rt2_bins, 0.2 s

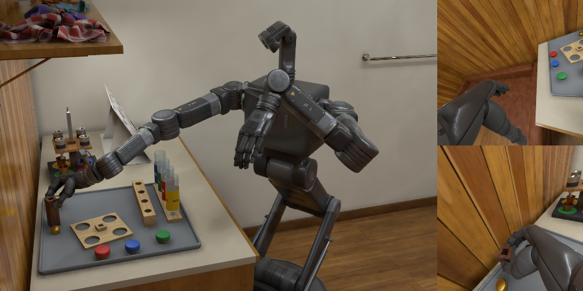R 777 -427 915, 76 -12 -64, -15 -99 0, 25, tips 15 25 124, 24 64 126, 6 64 126, -10 40 60, -21 40 55. L 499 149 1135, -1 0 -100, -100 0 1, 96, tips 15 12 123, 21 -106 124, 4 -106 125, -13 -107 122, -28 -104 102. Base. Camera 1539 786 1665, -75 -54 -38, -59 81 1

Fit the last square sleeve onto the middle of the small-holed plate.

0 128 128 128 128 128 128 229 128 128 128 128 128 128 128 128 128 128 129 127 128 128 127 128 128 128 128 128 128 0 128 128 128 128 128 128 128 128 128 128 128 128 128 128 128 128 128 128
